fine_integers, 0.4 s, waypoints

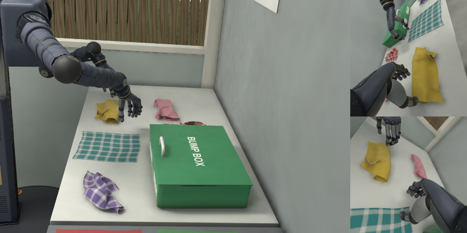R 441 -221 83, 0 1 -100, 63 78 0, 52, tips 15 13 124, 21 80 126, 4 80 125, -13 81 121, -27 83 109. L 393 72 88, 19 9 -98, -44 90 0, 62, tips 15 -8 124, 21 -86 125, 4 -85 125, -12 -86 122, -27 -88 109. Base. Camera 187 -1924 832, 25 89 -39, 97 -23 8
44137,-22106,8327,-10515,-29559,-66,5187,1488,1336,12411,2095,8029,12555,372,8017,12514,-1256,8078,12121,-2732,8256,10912,39339,7211,8784,-6638,28601,698,6227,1495,-814,12418,2100,-8551,12495,426,-8531,12496,-1247,-8605,12169,-2712,-8829,10876,0,0,0

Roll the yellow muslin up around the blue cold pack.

44125,-22075,8312,-10513,-29560,-63,5159,1492,1317,12411,2093,8041,12554,374,8023,12510,-1253,8116,12119,-2743,8270,10911,39636,4484,8137,-12300,28508,1545,6193,1503,-834,12418,2094,-8501,12476,429,-8544,12497,-1243,-8563,12156,-2714,-8832,10874,1,2,5
